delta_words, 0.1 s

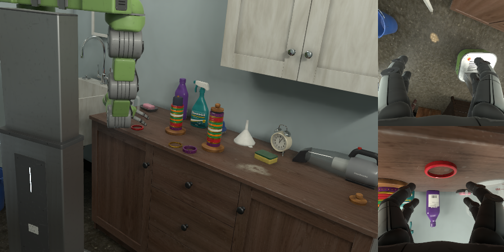R -233 589 1842, 41 57 71, -86 0 50, 100, tips 19 -58 147, 18 58 147, -18 58 147, -18 -58 147. L -727 588 1771, 0 100 0, 92 0 -39, 126, tips 18 74 147, 18 -74 147, -18 -74 147, -18 74 147. Base. Camera 646, 3 31 95, 100 -9 0

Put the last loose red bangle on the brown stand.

R left 2 down 1 away 2 tipaway 0 open 1t500500500i500500500m500500500r500500500 L right 0 tipaway 0 B500500500
